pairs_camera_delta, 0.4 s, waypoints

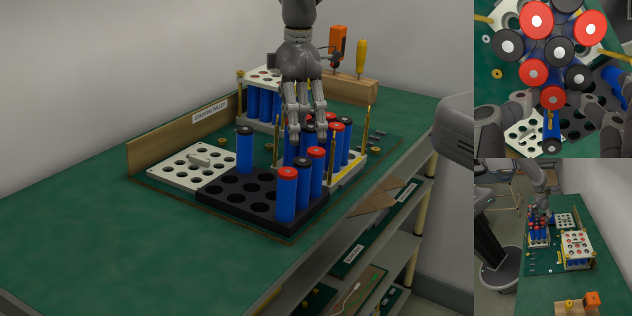R 126 -87 1220, -1 91 42, 23 41 -88, 30, tips 0 -28 175, 30 96 176, 0 26 177, -30 94 177. Base. Camera 623, 2 -89 -45

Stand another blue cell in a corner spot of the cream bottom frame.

position x=-1 y=+5 z=+1 rotation rx=+0.1 ry=-0.1 rz=+0.1 grip=-15 thumb thumb_x=+0 thumb_y=+27 thumb_z=-10 index index_x=+0 index_y=+0 index_z=+0 middle middle_x=+0 middle_y=-39 middle_z=-20 ring ring_x=+0 ring_y=+0 ring_z=+0 | base forward=+0 left=+0 turn_left=+0.0
